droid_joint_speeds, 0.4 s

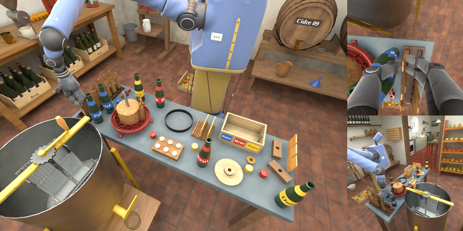R joints -24 118 -2 93 -58 27 -149, 619 -777 149, 2 7 -100, -27 -96 -7, 5, tips 0 -16 177, 15 11 178, -15 12 178. Torso joints 610. Base. Camera 1216 -144 824, -65 -10 -75, -17 99 1

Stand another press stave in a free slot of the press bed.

[0.26, 0.11, -0.01, -0.01, -0.26, 0.15, 0.17, 1.00, 0.000, 0.005, -0.002, 0.000, -0.004, -0.001, 0.000, -0.004, -0.001, 0.002, 0.000, 0.000, 0.000]
